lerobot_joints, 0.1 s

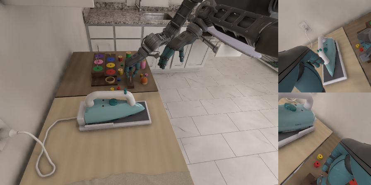R joints 9 19 -35 107 -9 -72 46, 517 -119 86, 10 -1 -99, 99 -9 10, 6, tips 15 31 125, 15 62 126, 7 44 74, -10 40 66. L joints 78 39 -94 136 38 -93 97, 395 60 255, 0 0 -100, -100 0 0, 96, tips 15 12 123, 21 -106 124, 4 -106 125, -13 -107 122. Torso joints 550. Base. Camera 778 494 567, -34 -65 -68, -91 42 6
{"right_j1.pos": 9.4, "right_j2.pos": 18.9, "right_j3.pos": -35.4, "right_j4.pos": 107.0, "right_j5.pos": -8.6, "right_j6.pos": -72.0, "right_j7.pos": 45.9, "right_grip.pos": 7, "right_thumb_x.pos": 15.0, "right_thumb_y.pos": 31.3, "right_thumb_z.pos": 124.6, "right_index_x.pos": 15.2, "right_index_y.pos": 62.0, "right_index_z.pos": 125.8, "right_middle_x.pos": 6.6, "right_middle_y.pos": 43.5, "right_middle_z.pos": 73.7, "right_ring_x.pos": -10.1, "right_ring_y.pos": 40.4, "right_ring_z.pos": 65.7, "left_j1.pos": 78.0, "left_j2.pos": 39.0, "left_j3.pos": -93.9, "left_j4.pos": 135.8, "left_j5.pos": 38.3, "left_j6.pos": -93.0, "left_j7.pos": 96.5, "left_grip.pos": 100, "left_thumb_x.pos": 15.0, "left_thumb_y.pos": 12.0, "left_thumb_z.pos": 123.1, "left_index_x.pos": 21.0, "left_index_y.pos": -105.7, "left_index_z.pos": 124.2, "left_middle_x.pos": 4.0, "left_middle_y.pos": -106.3, "left_middle_z.pos": 125.3, "left_ring_x.pos": -12.5, "left_ring_y.pos": -106.9, "left_ring_z.pos": 121.6, "t1.pos": 550.0, "forward.pos": 0.0, "left.pos": 0.0, "turn_left.pos": 0.0}

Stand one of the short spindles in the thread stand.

{"right_j1.pos": 8.8, "right_j2.pos": 18.7, "right_j3.pos": -35.6, "right_j4.pos": 105.3, "right_j5.pos": -9.4, "right_j6.pos": -70.0, "right_j7.pos": 46.6, "right_grip.pos": 7, "right_thumb_x.pos": 15.0, "right_thumb_y.pos": 31.5, "right_thumb_z.pos": 124.5, "right_index_x.pos": 14.9, "right_index_y.pos": 62.1, "right_index_z.pos": 125.8, "right_middle_x.pos": 6.6, "right_middle_y.pos": 43.8, "right_middle_z.pos": 73.2, "right_ring_x.pos": -10.0, "right_ring_y.pos": 40.4, "right_ring_z.pos": 65.8, "left_j1.pos": 78.0, "left_j2.pos": 39.1, "left_j3.pos": -93.9, "left_j4.pos": 135.8, "left_j5.pos": 38.3, "left_j6.pos": -93.0, "left_j7.pos": 96.5, "left_grip.pos": 100, "left_thumb_x.pos": 15.1, "left_thumb_y.pos": 12.0, "left_thumb_z.pos": 123.1, "left_index_x.pos": 21.1, "left_index_y.pos": -105.7, "left_index_z.pos": 124.2, "left_middle_x.pos": 4.0, "left_middle_y.pos": -106.3, "left_middle_z.pos": 125.3, "left_ring_x.pos": -12.5, "left_ring_y.pos": -106.9, "left_ring_z.pos": 121.6, "t1.pos": 550.0, "forward.pos": 0.0, "left.pos": -0.1, "turn_left.pos": 0.0}
